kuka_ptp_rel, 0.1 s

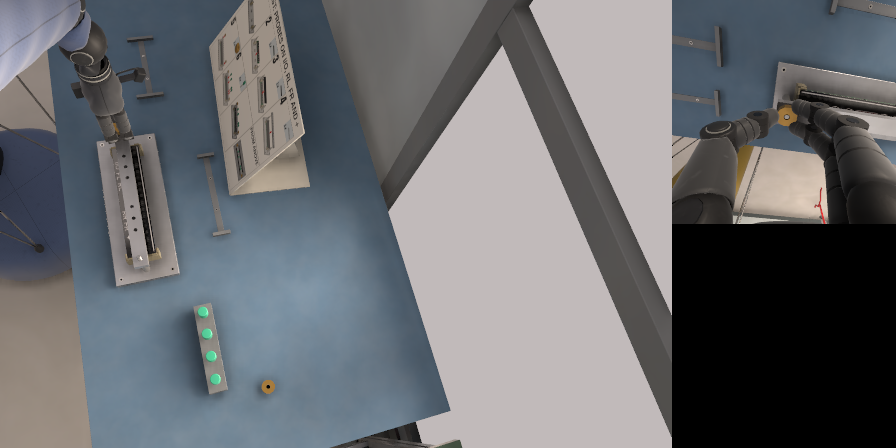R joints 127 28 -125 136 -57 12 -104, 528 -109 962, -1 0 -100, 42 -91 0, 14, tips 0 -18 176, 15 19 177, -15 17 177. Torso joints 650. Base. Camera 876 -683 2002, 13 36 -93, 99 6 16

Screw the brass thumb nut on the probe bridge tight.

PTP_REL {A1 -0.18, A2 0.25, A3 -0.14, A4 0.03, A5 0.33, A6 -0.39, A7 9.80}
GRIP(0.0)
SET_torso({t1 1.7})
